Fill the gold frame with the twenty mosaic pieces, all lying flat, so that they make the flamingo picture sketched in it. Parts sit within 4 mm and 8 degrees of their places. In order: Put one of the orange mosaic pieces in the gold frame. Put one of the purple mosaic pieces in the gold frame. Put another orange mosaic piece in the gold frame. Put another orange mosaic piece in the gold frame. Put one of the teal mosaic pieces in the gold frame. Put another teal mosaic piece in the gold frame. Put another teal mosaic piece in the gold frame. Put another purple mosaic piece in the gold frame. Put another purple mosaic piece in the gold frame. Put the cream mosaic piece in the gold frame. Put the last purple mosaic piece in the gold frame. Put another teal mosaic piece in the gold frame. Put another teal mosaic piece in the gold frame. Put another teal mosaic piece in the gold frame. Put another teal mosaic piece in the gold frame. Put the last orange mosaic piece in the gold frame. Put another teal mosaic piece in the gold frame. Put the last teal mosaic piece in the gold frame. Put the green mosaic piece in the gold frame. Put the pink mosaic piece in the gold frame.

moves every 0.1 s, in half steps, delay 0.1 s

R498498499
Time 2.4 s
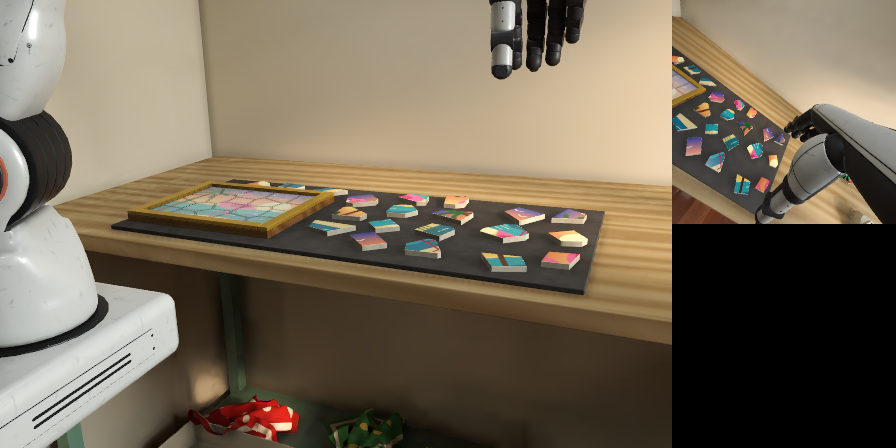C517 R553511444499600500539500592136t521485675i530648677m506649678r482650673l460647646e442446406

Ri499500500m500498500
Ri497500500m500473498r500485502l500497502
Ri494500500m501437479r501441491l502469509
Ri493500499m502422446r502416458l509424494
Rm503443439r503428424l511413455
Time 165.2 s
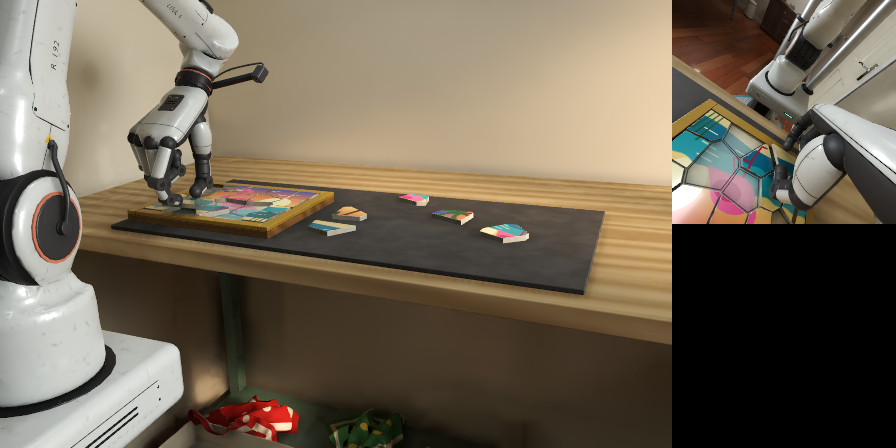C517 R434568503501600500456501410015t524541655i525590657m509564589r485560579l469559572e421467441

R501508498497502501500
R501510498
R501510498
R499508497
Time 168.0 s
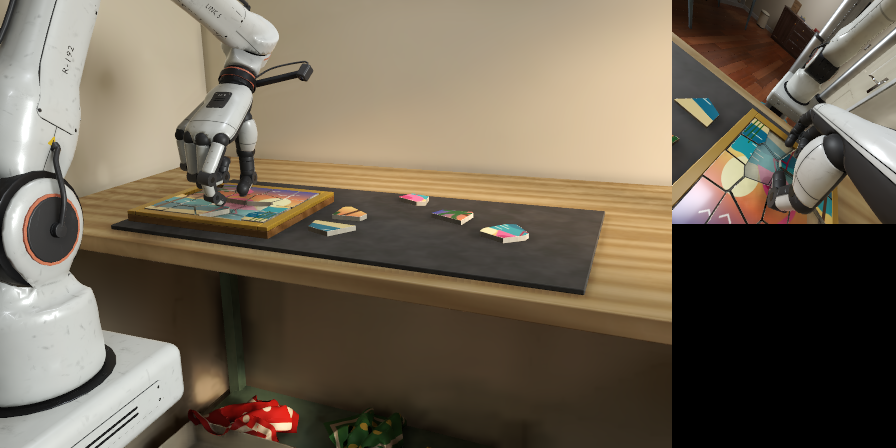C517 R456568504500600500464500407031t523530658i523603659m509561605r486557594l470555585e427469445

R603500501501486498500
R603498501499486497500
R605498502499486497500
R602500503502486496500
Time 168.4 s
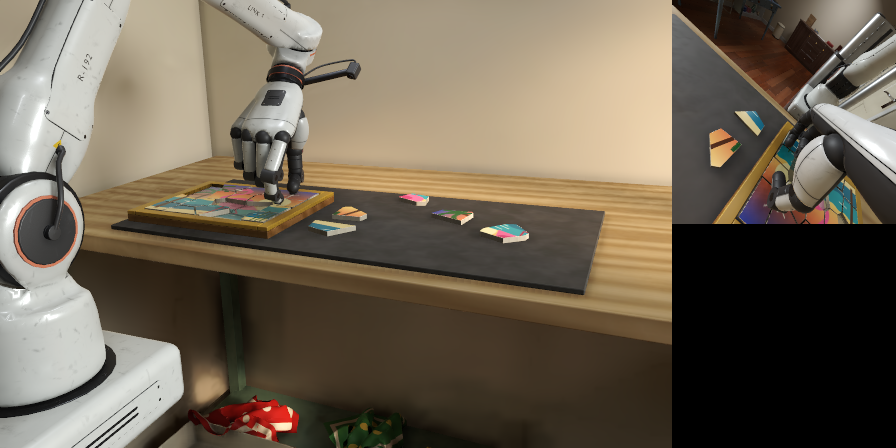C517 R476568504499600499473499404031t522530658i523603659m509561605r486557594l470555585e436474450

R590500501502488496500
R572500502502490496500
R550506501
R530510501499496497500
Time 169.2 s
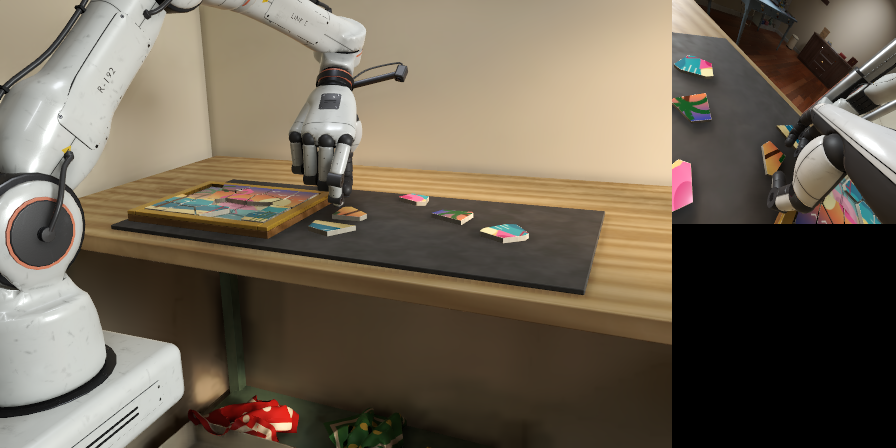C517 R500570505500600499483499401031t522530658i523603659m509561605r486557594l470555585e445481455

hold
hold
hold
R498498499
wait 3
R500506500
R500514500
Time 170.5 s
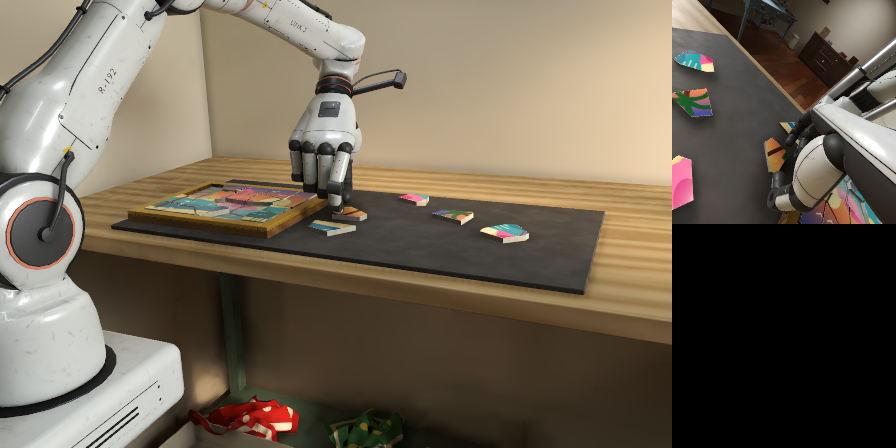C517 R500574505500600499483499401031t522530658i523603659m509561605r486557594l470555585e446482456

hold
R499500497
R499498497
Rt501506497i501495497
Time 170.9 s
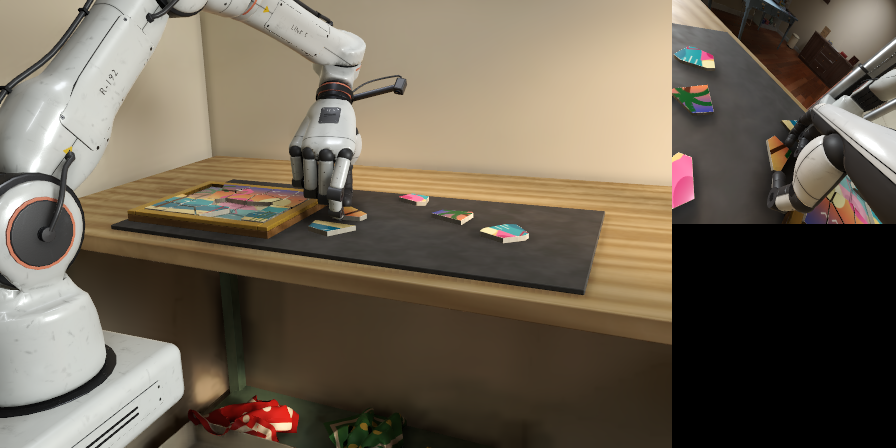C517 R500576505500600499483499401031t522530658i523603659m509561605r486557594l470555585e446483456

hold
hold
Rt500499500i500501500
Rt500501500i500498500m500500498r500500498l500500498
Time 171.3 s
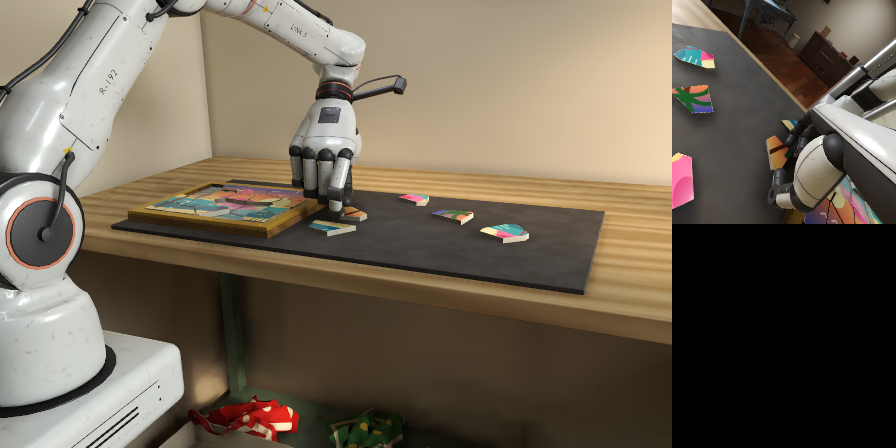C517 R500576505500600499483499401025t523534656i524599657m509561605r486557594l470555585e446482456

Rm500500496r500500496l500500496
Rt500503498i500497498m500499495r500500496
Rt501505498i501495498m500500496r500501496l501501497
Rm500501496r500501497l501501497
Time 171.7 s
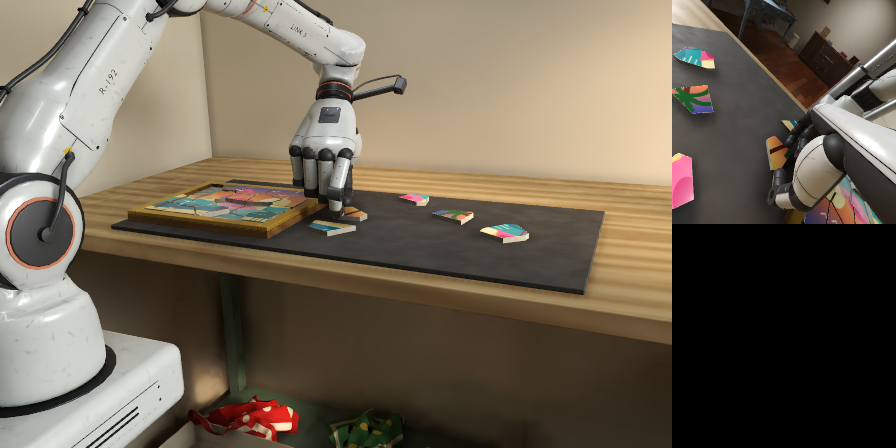C517 R500576505500600499483499401025t523534655i523599656m509561601r486557590l470556581e446482456

Rt501506499i501494499m500501497r500501497
Rt500507498m500501497r500501497l500501497
Ri501493498m500501497r499501497
R499498497t500508498m500501496r499501497l500501498
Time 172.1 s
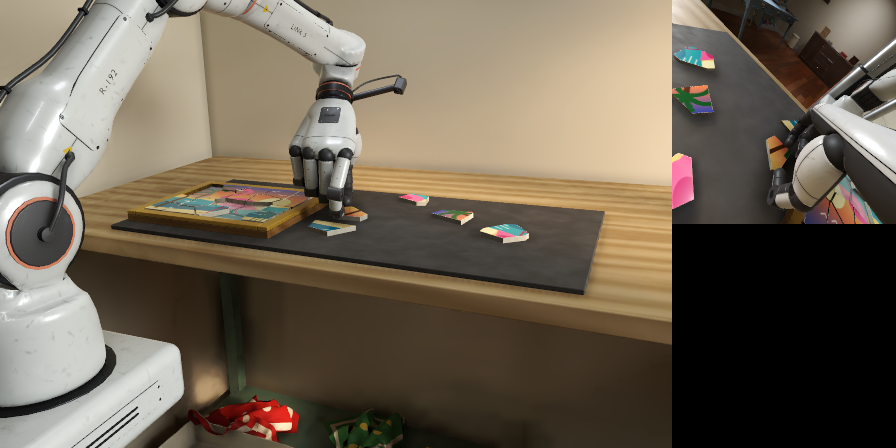C517 R500576505500600499483499401026t523534655i524599657m509562597r486558586l470557578e446482456

R499496497
Rt501509497i502491497m500500497r500501497l500501498
R500494500t501510497m500500497r500501497l500501497
R500494500
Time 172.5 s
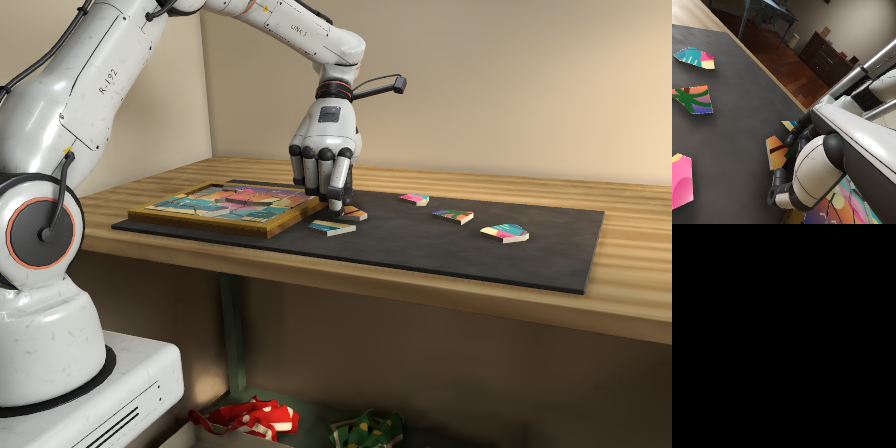C517 R500575505500600499483499401026t523534655i524599657m509563593r486559583l469558575e446482456

R499488497i501490497m500501497r500502498
R499480497
R496472498503496499500
R493468501500490500500
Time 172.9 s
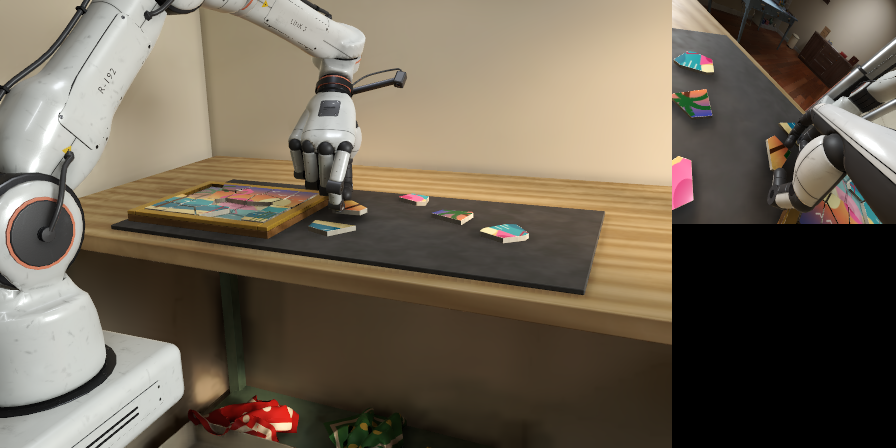C517 R500572505500600500484500401026t523534655i523599657m509564589r486561581l469559573e445482455

R485474504500478500500
R476488509500464500500r499501499l500501499
R467496509500452500500
R459498512498440499500
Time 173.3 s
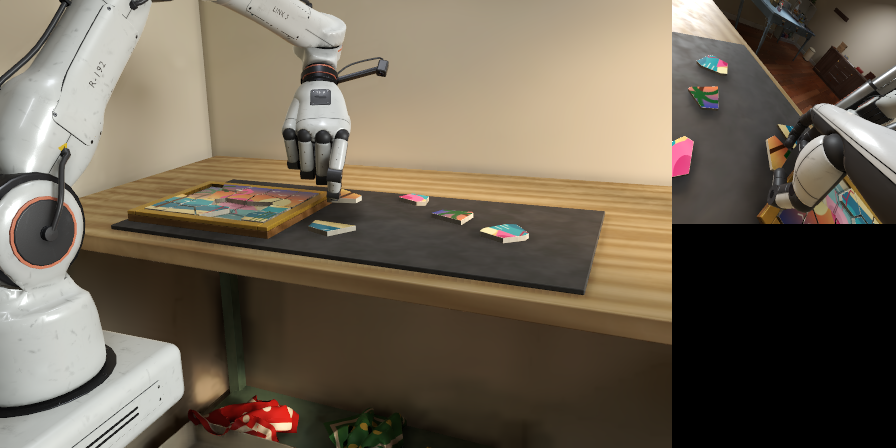C517 R496568506500600500504500400026t523534655i523599657m509564589r486561580l468560573e441478453

R456496515501432498500
R455496517501430498500
R454498514500430500500
R454498514500432500500
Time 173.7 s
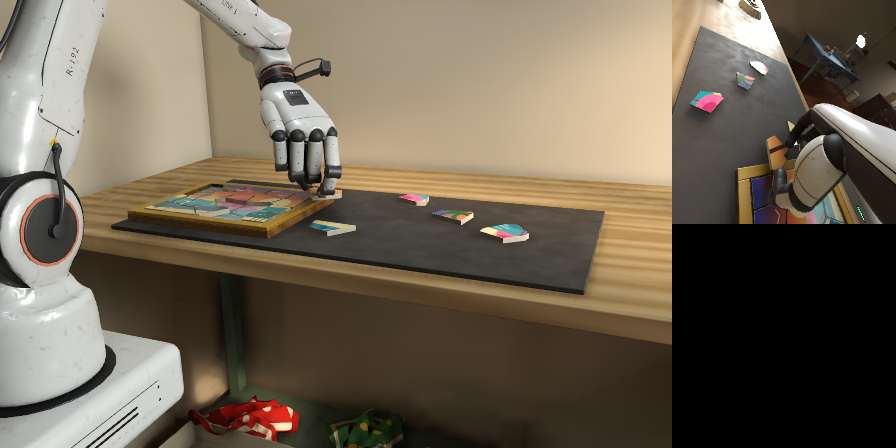C517 R487568510500600500553500415026t523534655i523599657m509564589r485561580l468560572e430470446

R456496515501432498500
R454496514501432498500
R455498512502432501500
R457498513502432501500
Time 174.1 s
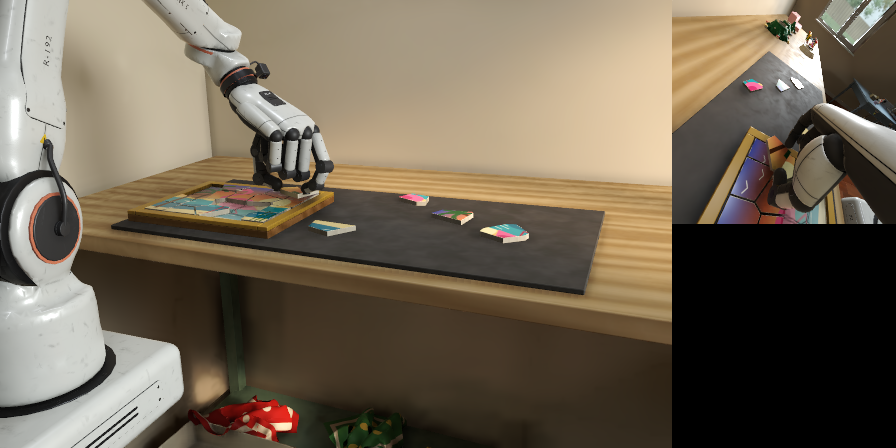C517 R477568514500600499588499453026t523534655i523599657m509564589r485561580l468560572e421464435

R457496513502432501500
R456496515502432501500
R456496515502430501500
R457496513502432501500
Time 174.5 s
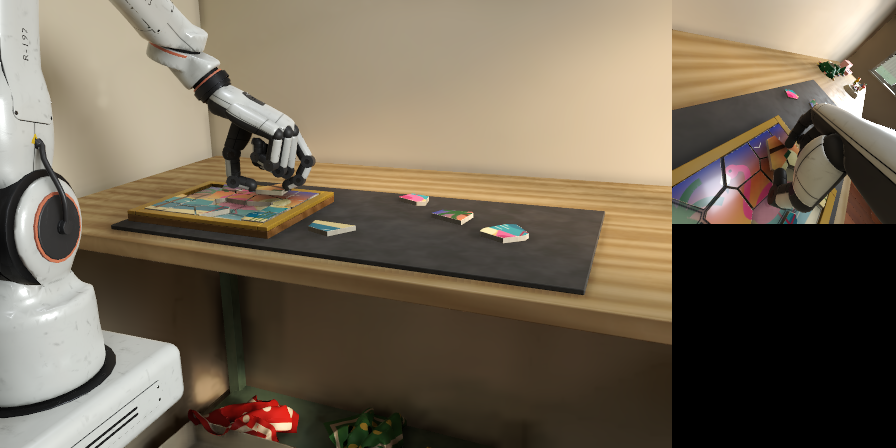C517 R468568517500600499600500497026t523534655i523599657m509564589r485561580l468560572e416460422

R458496514502432501500
R458498514504432502500
R458496514504432502500
R458496514504432502500
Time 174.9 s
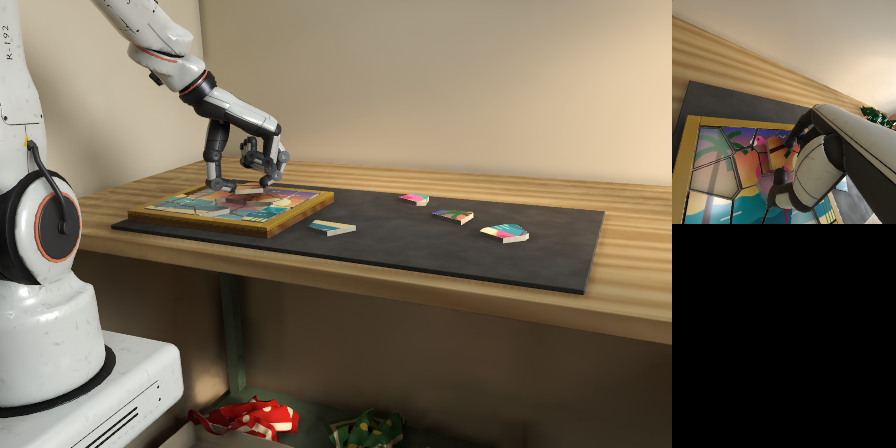C517 R457569521501600499584500554026t523534655i523599657m509564589r485561580l468560572e414458410

R463496514503438503500
R468496512501448503500
R475496511502456501500
R476496509503460503500
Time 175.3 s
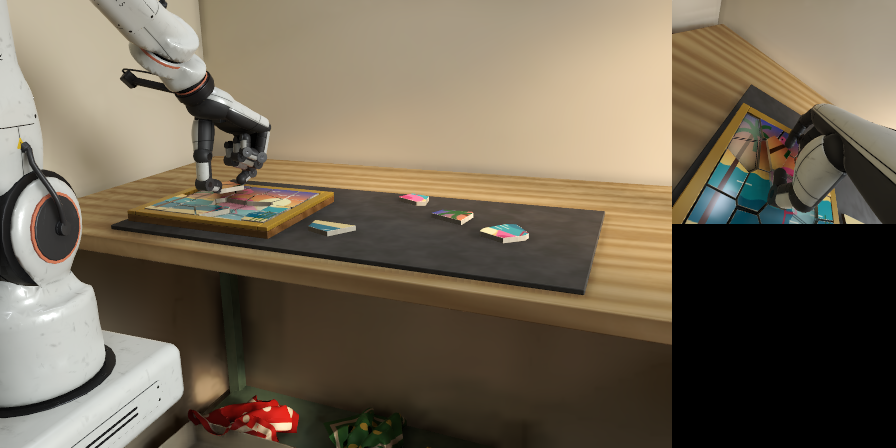C517 R449568524501600499553500585026t523534655i523599657m509564589r485561580l468560572e412458404

R479496508503464503500
R481496509501466503500
R481496509501466503500
R481498509501466503500
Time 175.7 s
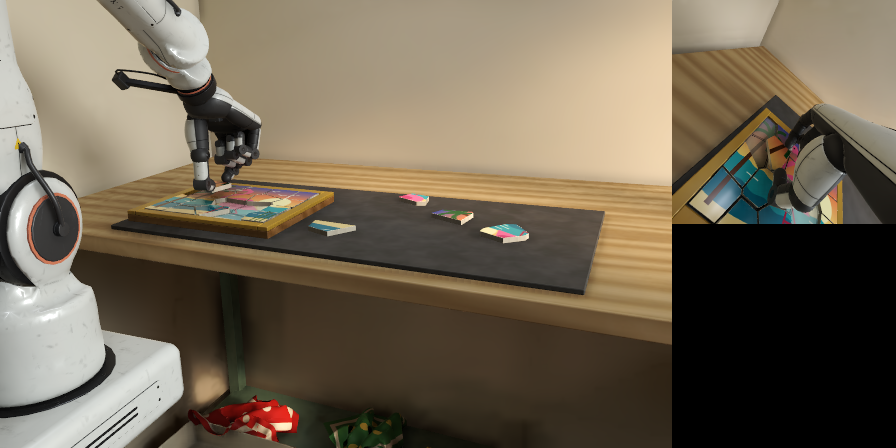C517 R444568526501600499527500596026t523534655i523599657m509564589r485561580l468560572e412458404

R479500508501464503500
R476500509501462503500
R481500507501470503500
R489500506500480504500
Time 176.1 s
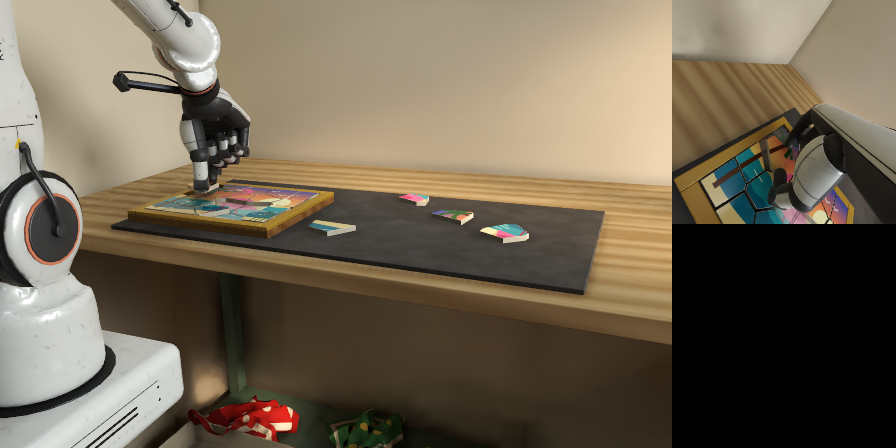C517 R439568528502600500500500600026t523534655i523599657m509564589r485561580l468560572e413458406

R494502504500490504500
hold
hold
hold
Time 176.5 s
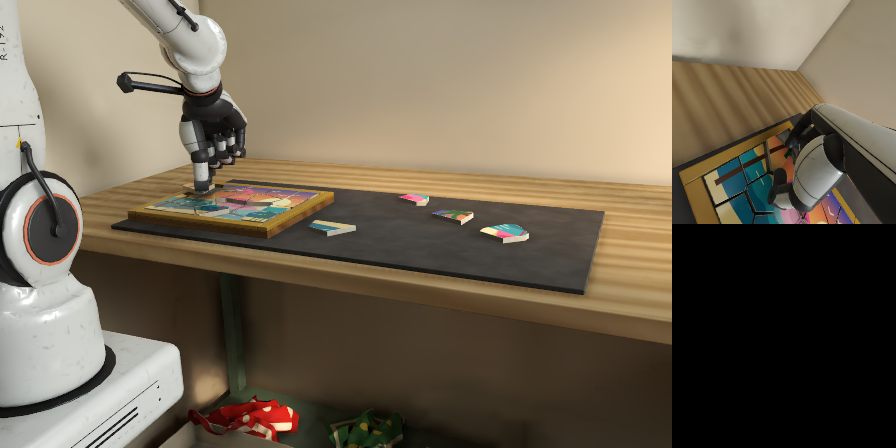C517 R438569528500600500493500600026t523534655i523599657m509564589r485561580l468560572e414458409

hold
R501498498
hold
R502498496
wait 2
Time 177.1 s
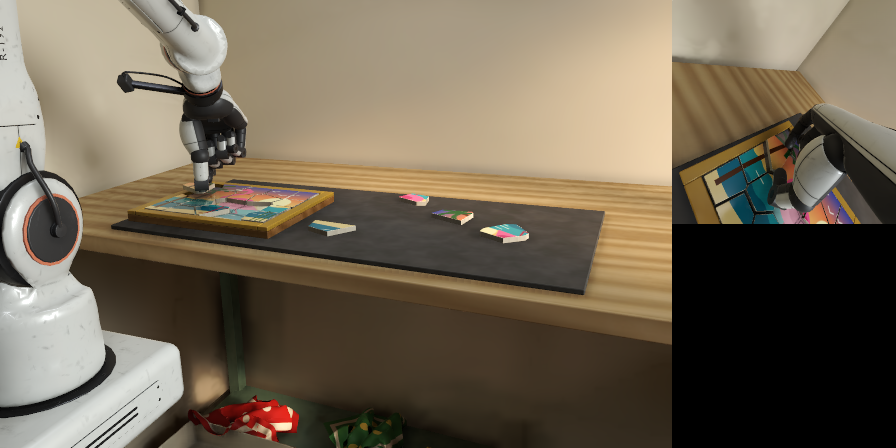C517 R438569528500600500493500600026t523534655i523599657m509564589r485561580l468560572e414458408

R500502500500498500500
R502506501501498498500
R502510501
R501510498
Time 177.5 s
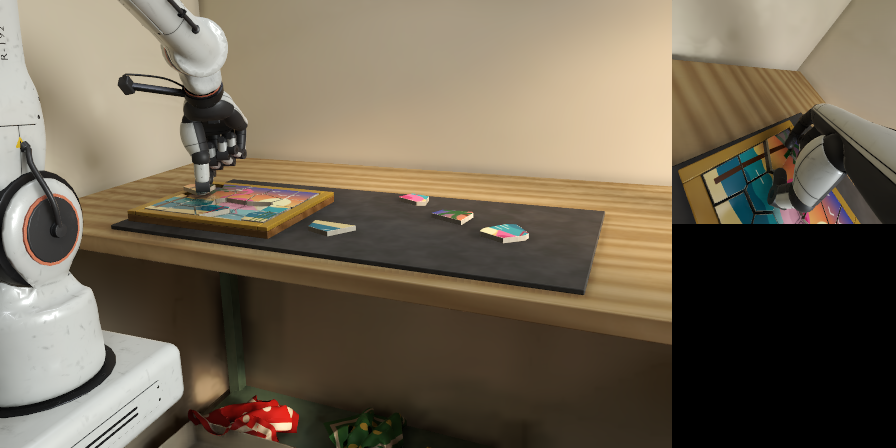C517 R438570528501600500492500600026t523534655i523599657m509564589r485561580l468560572e414458409

R499508497
R501506498t500507498i501492497
Rt500502499i500497499
R501500498t500499500i500501500
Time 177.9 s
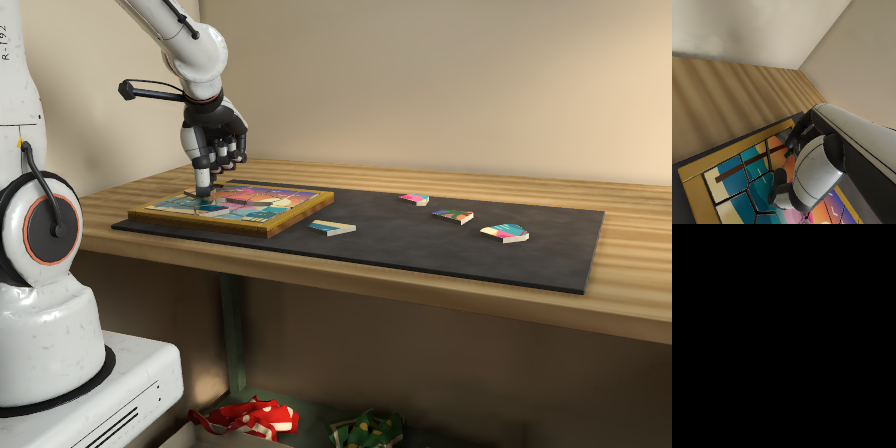C517 R438572528501600500493500600026t523534655i523599657m509564589r485561580l468560572e414458410

Rt500498500i500502500
hold
Rt500499500i500501500m500499505r500499502l500499502
Rm500498510r500497508l501497506
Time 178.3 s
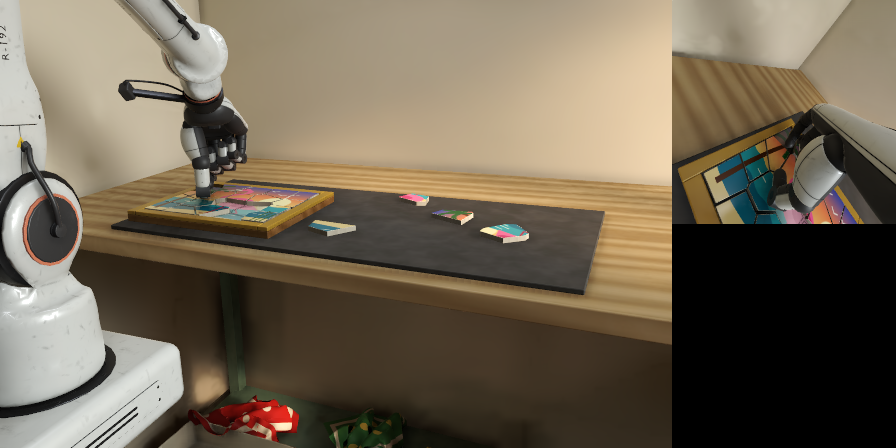C517 R438572528501600500493500600029t523532655i523601657m509564589r485561580l468560572e414458410

Rt500501499m500497511r500498505l502495506
R501492498i500499499m500499510r500498509l501499505
R501486498r500499507l500501504
R508482493500502500500m500501504r500499507l500501504
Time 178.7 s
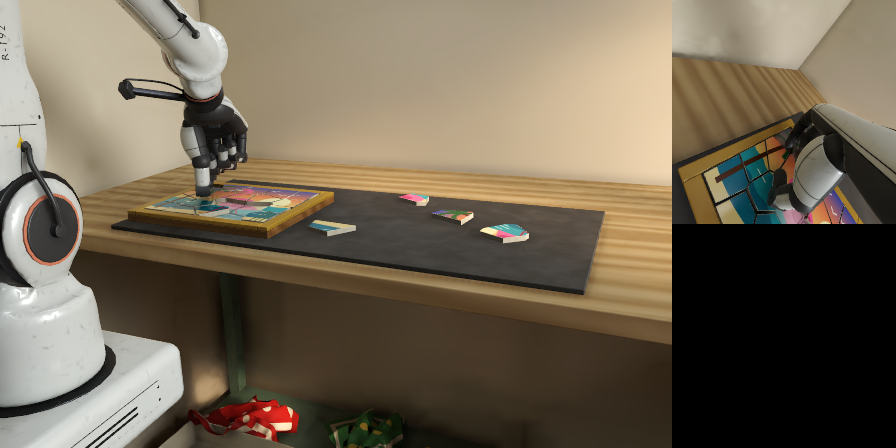C517 R438571528501600500493500600026t523533655i523600657m509561602r485558588l469556579e414458409

R518484484500506500500t500502500l501499505
R538490469500514500500t500504500i500498500r500500501l501498502
R555498457500520500500t500502500l501499502
R572500443500528500500t500503500l501500500
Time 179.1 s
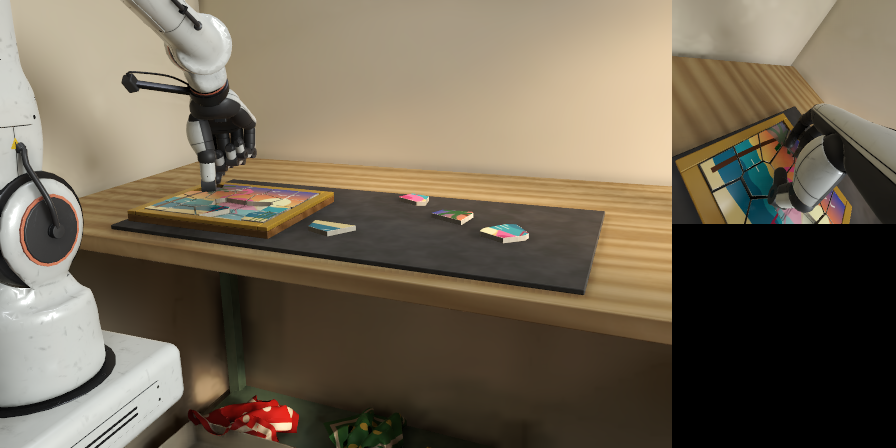C517 R444568524501600501500499600024t523535654i524599656m509562605r485557594l469556584e413458406

R583500435500532500500t500499500l501500501
R589498431498532499500
R589498431498532499500
R589500431498534499500
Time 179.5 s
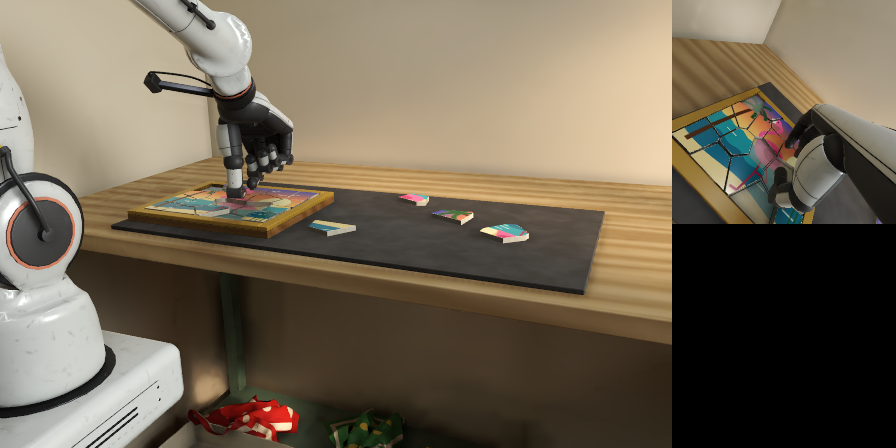C517 R459568512500600501520499598023t523536654i524598656m509562605r486558594l470556584e409458399

R590502429496534498500
R590500429496534498500
R586500432496532498500
R578500439496528498500
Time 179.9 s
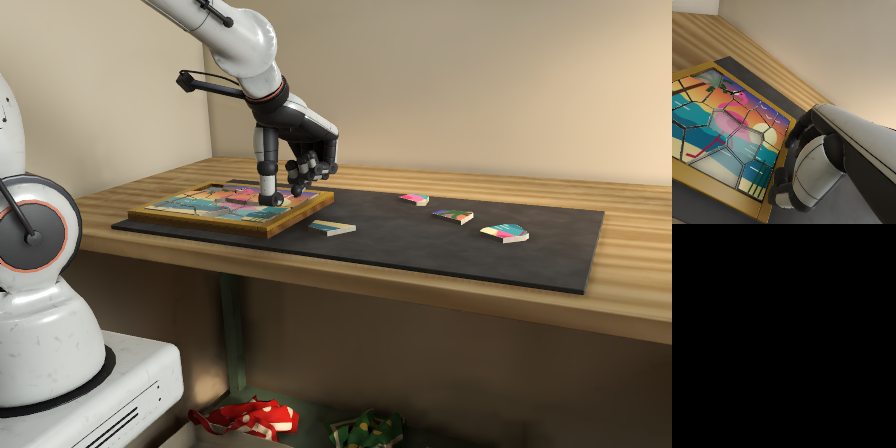C517 R480568495499600502547499588024t523535654i524598656m509562605r486558594l470556585e405459396

R565502449497524497500
R545510464497518497500
R528518478496510498500
R513514491496504498500
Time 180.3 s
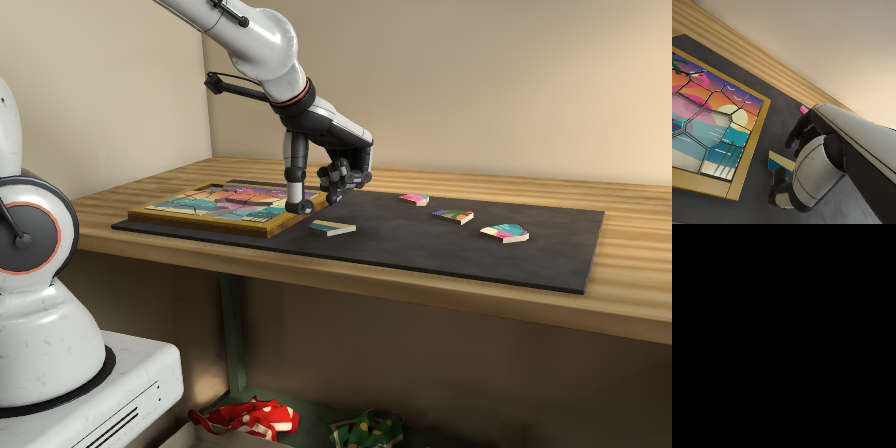C517 R492569485499600501560500580024t523535654i524598656m509562605r486558594l470556585e404459398

hold
hold
R501508498
R501516498
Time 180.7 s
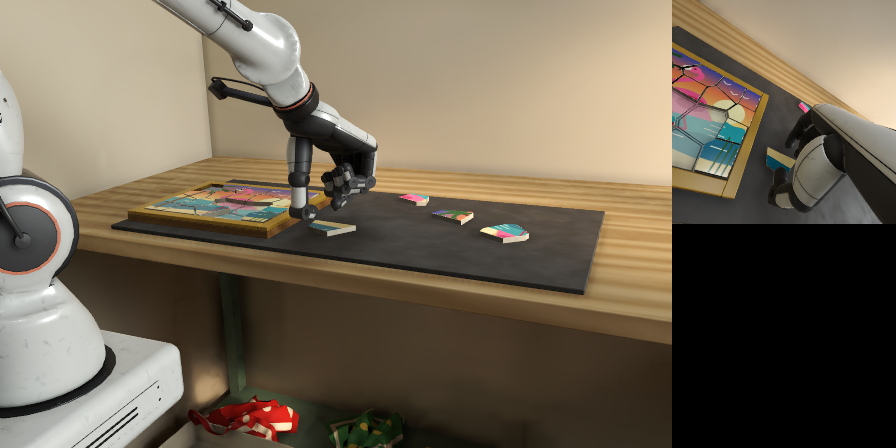C517 R493571484500600500561500579024t523535654i524598656m509562605r486558594l470556585e405459399

R500520500
R500518500
R500516500
R500510500501502498500
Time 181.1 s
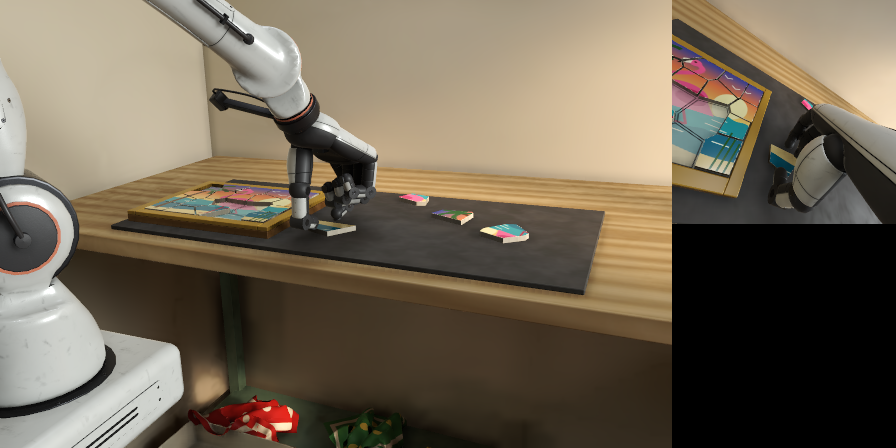C517 R493575484500600500561501579024t523535654i524598656m509562605r486558594l470556585e407458400

hold
hold
R500500500
Rt500503500i500498500
Rt501506500i501495500
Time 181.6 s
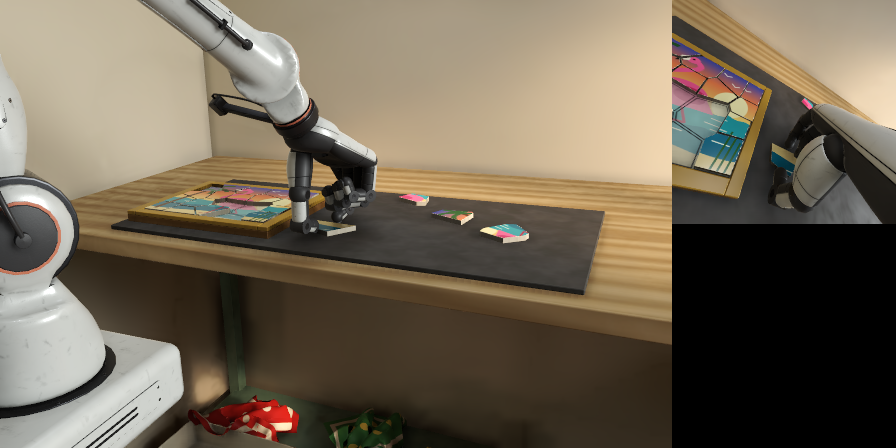C517 R493576484500600500562500579024t523535654i524598656m509562605r486558594l470556585e407458401

hold
Ri501495500
Rt500499500i500499500
Rt500502498i500496498m500500498r500500498l500500498
Rt500506497i501493497m500499495r500500496l501500496
Ri501493497r500500496l501501496
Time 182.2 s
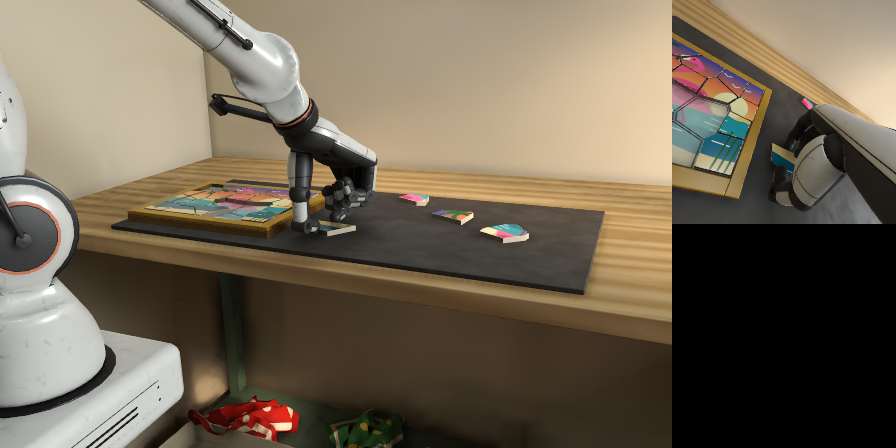C517 R493576484500600500562500579019t524538654i524594656m509562604r486557593l470556584e407458401

Rt501509497i502491497m500500495r500500496l501501496
Rm500500495r500500496l501501496
Rr500501496
Ri501492497m500500496r500501496l500501497
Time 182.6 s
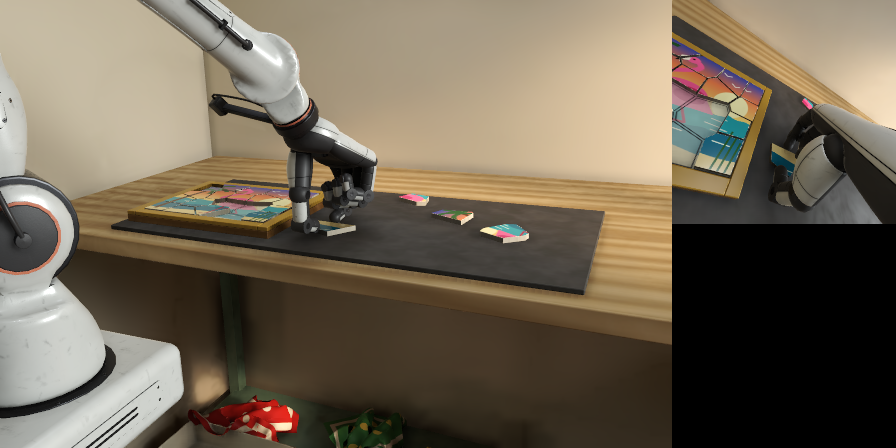C517 R493576484500600500562500579018t524538654i525594656m509562597r486557587l470557578e407458401

Rm500500496r500501496l500501497
hold
Rm500501496r500501496l500501497
hold
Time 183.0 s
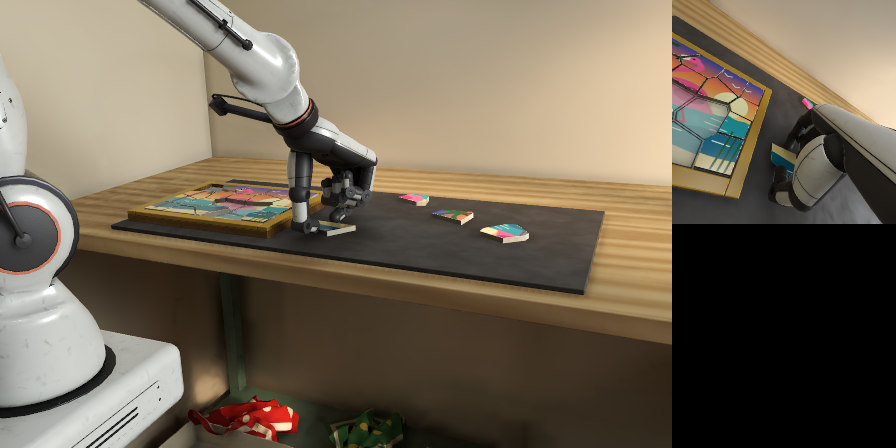C517 R493576484500600500562500579018t524538654i525594656m509561593r486558583l470558575e407458401

hold
R500500500m500502498r499502498l500501499
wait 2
R498484499
R498468499
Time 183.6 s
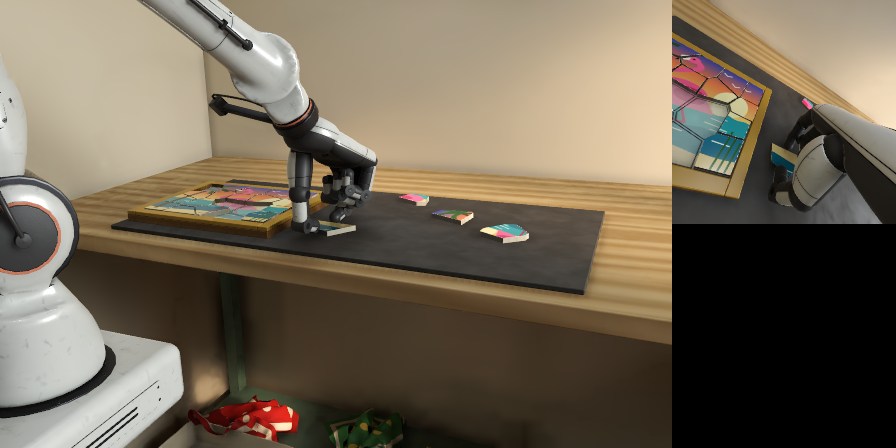C517 R493576484500600500562500579020t524538654i525594656m509564589r485560580l469560572e407458401

R497462501500506500500
R495470502500512500500
R492480503500518500500
R490494502499522502500
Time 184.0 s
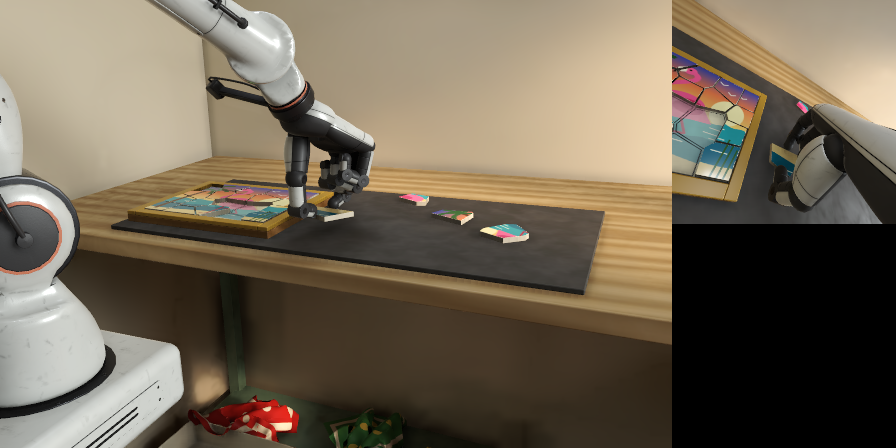C517 R493570485501600500565500576020t524538654i525594656m509564589r485560580l469560572e404459397

R488500501499524502500
R488500501500524500500
R488498503500526500500
R485500504498530499500
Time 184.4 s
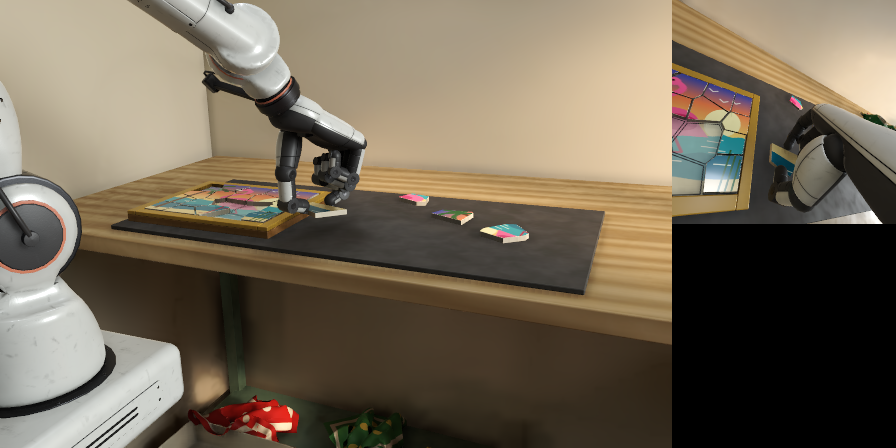C517 R490569485500600500577500564020t524538654i525594656m509564589r485560580l469560572e402459394

R485500504498532499500
R485498504500534500500
R482498505500542500500
R478500505500552500500
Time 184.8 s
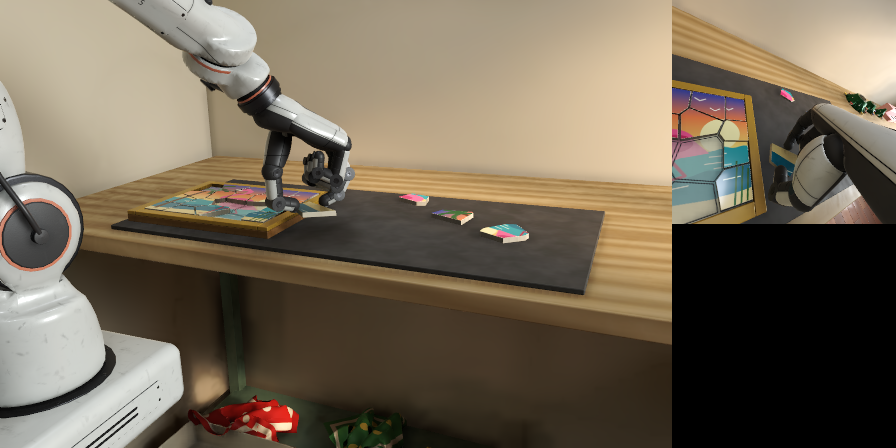C517 R487569486500600500590500543020t524538654i525594656m509564589r485560580l469560572e403459393

R473500505500560500500
R471500506497566501500
R470502508497568501500
R469504510497568501500
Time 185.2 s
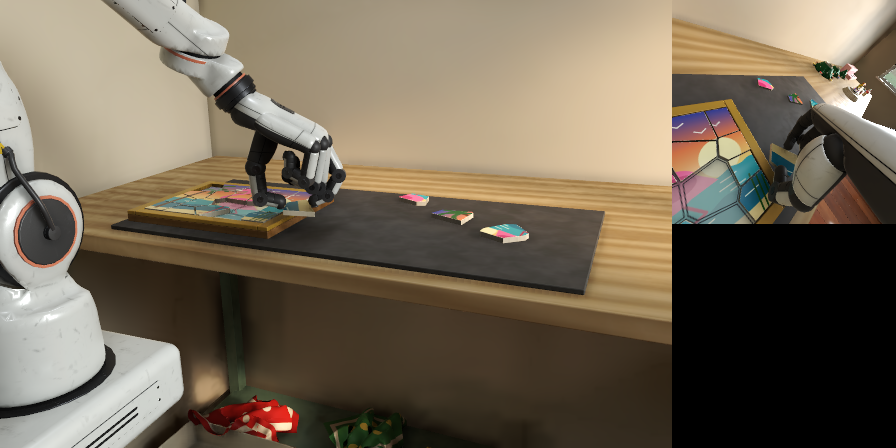C517 R482568487501600501600499501020t524538654i525594656m509564589r485560580l469560572e409459397

R468502507498568504500
R468502507498568504500
R468502507498570504500
R468504507498570504500
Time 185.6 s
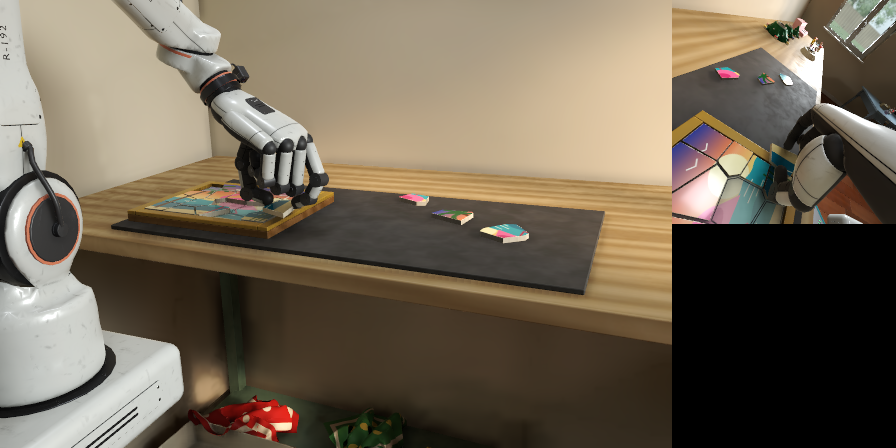C517 R475568489502600501587499451020t524538654i525594656m509564589r485560580l469560572e415458412

R468502507498568504500
R468502507498568505500
R468500507500568504500
R469500506500568504500
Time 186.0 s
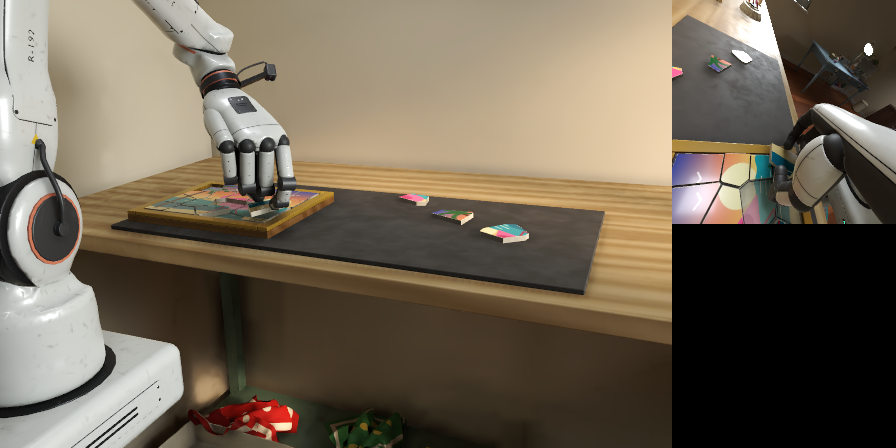C517 R469568491502600500551499414020t524538654i525594656m509564589r485560580l469560572e419461427

R467498505500570504500
R468500507500570504500
R469500506500568504500
R469500506500568504500
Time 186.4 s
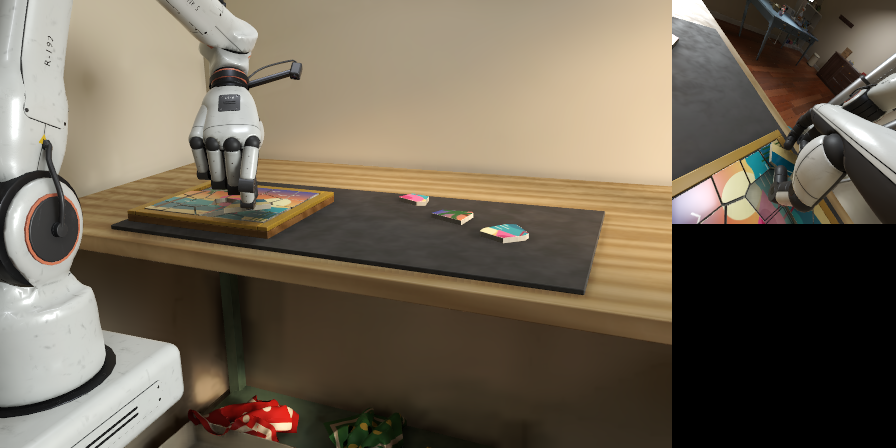C517 R462568492502600499502499400020t524538654i525594656m509564589r485560580l469560572e423464436

R471498506502564505500
R473500505503556503500
R481502502503542503500
R488504503503528503500
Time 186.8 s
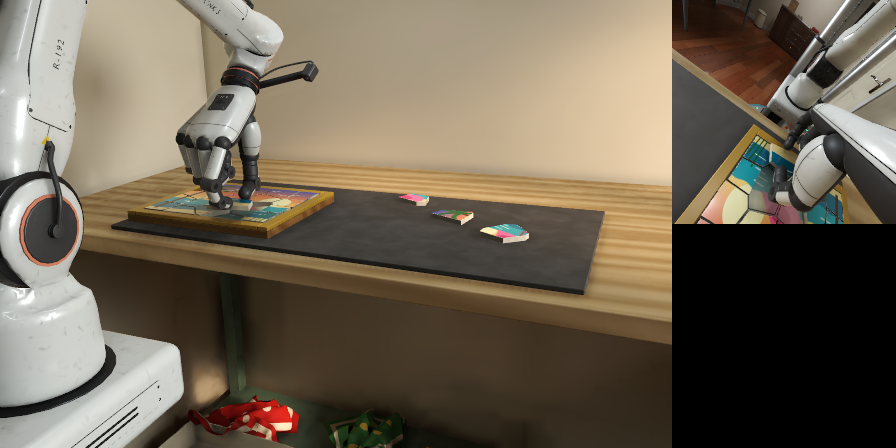C517 R456568494501600499456500410020t524538654i525594656m509564589r485560580l469560572e427466438

R493504501503516503500
R496500498501506503500
hold
hold
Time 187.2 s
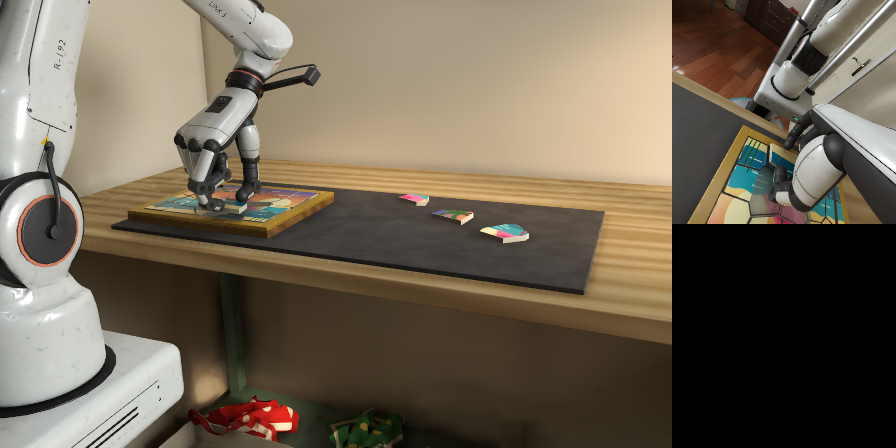C517 R454569494500600499444499417020t524538654i525594656m509564589r485560580l469560572e428466438

hold
R500504500
R498508499
R499512497
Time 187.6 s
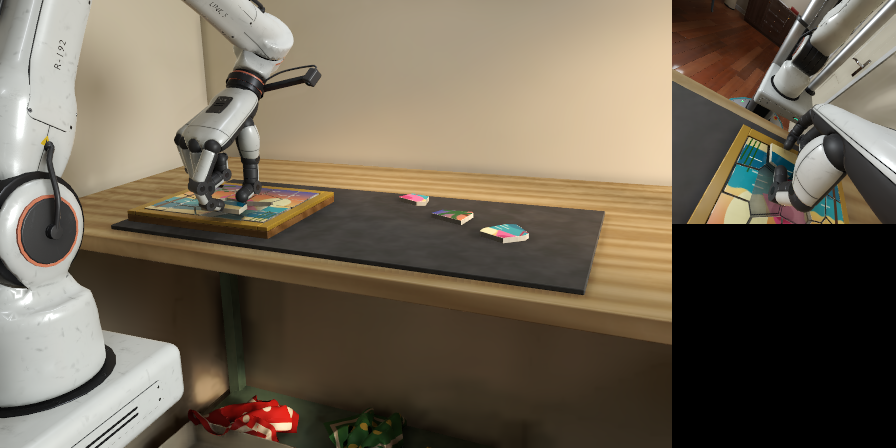C517 R454569494500600499444499417020t524538654i525594656m509564589r485560580l469560572e428466438

R501512498
R501510498
Rt501506498i501493497
R501502498t500502499i500498499
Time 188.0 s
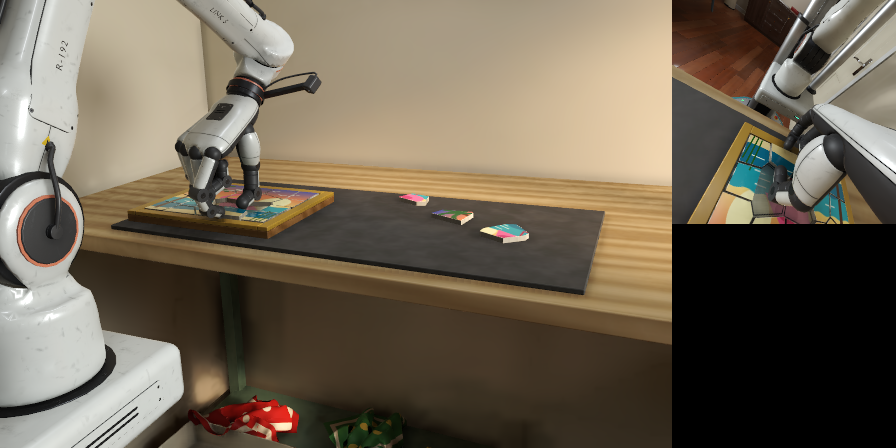C517 R454572494500600499444499417020t524538654i525594656m509564589r485560580l469560572e428467439

Rt500499500i500501500
Ri500502500
Rt500498500i500503500
hold
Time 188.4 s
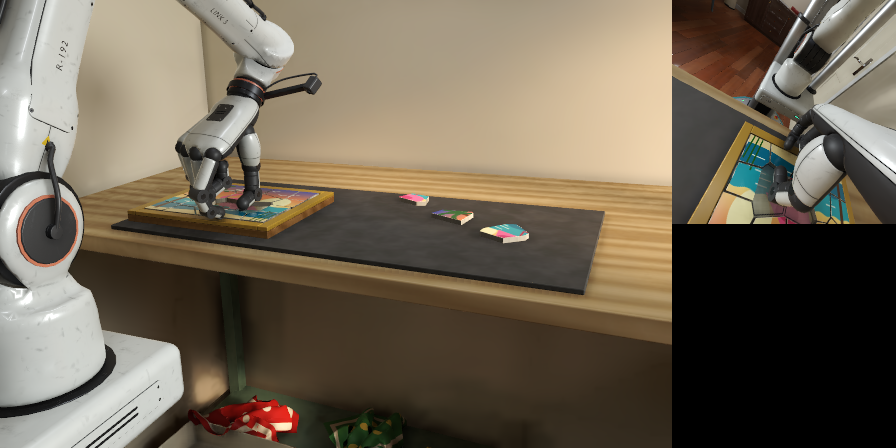C517 R454572494500600499444499417021t524537654i525595656m509564589r485560580l469560572e429467439

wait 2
R498490499i500501501
R501482498
R511478494500498500500m500498506r500500504l501497503
R528482491500494500500t499499500i499502500m500497510r501498505l500498504
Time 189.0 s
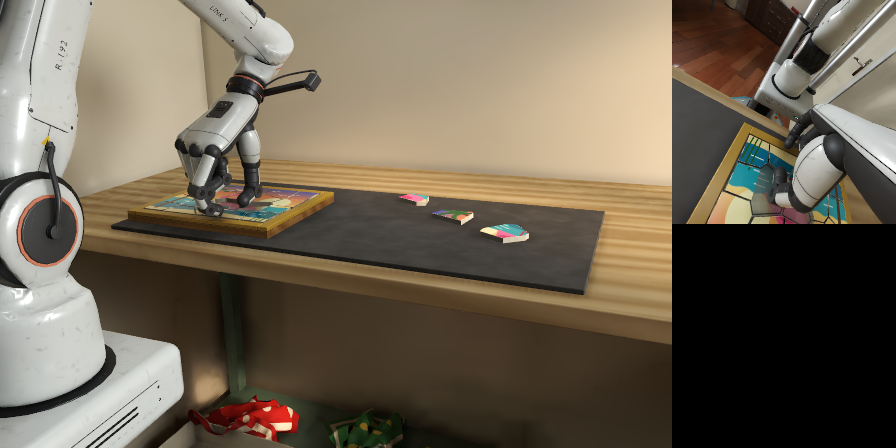C517 R454570494500600500444500417024t524535654i524597657m509564589r485560580l469560572e428466439

R554490487500486500500t498494505i498507504m500497511r501496506l500497508
R578496483500480500500t498494504m500500509r501498507l500499505
R602500479501474498500t499495504m500501506r500500506l501500503
R617500474499470497500m500501504r499500506l501500502
